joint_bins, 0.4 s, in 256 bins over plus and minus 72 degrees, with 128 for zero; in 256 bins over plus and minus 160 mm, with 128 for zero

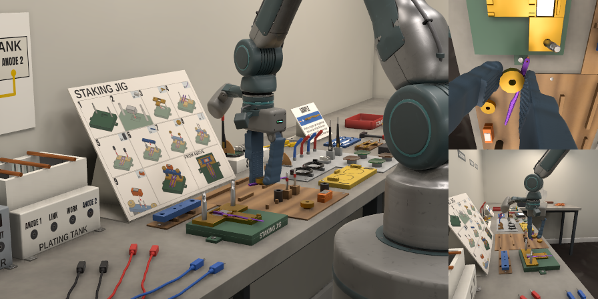R joints 3 28 115 0 37 78, 513 -25 78, 0 0 -100, 99 16 0, 27. Torso joints 139. Base. Camera -689 866 454, 81 -55 -21, -56 -83 -1

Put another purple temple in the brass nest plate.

118 128 133 128 123 212 0 128 128 128 128
